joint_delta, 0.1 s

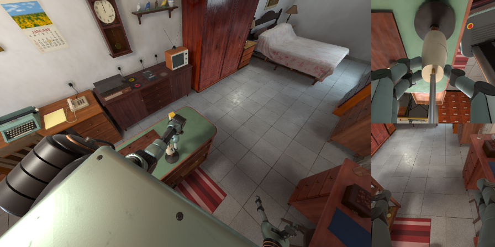R joints -52 0 126 -39 -18 135, 329 -298 279, 85 -18 -50, -23 -97 -3, 126, tips 0 -75 146, 12 74 147, -12 74 147. L joints 15 8 69 -2 -105 65, 409 319 162, -36 15 -92, -37 -93 -1, 27, tips 0 23 145, 12 -23 147, -12 -21 146. Torso joints 864. Base. Head 30 52. Camera 117 12 941, 53 32 -78, 50 -87 -1

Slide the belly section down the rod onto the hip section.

R501498500503500495500 L490505507510515496485t500468484i500528488m500525489 B500500500
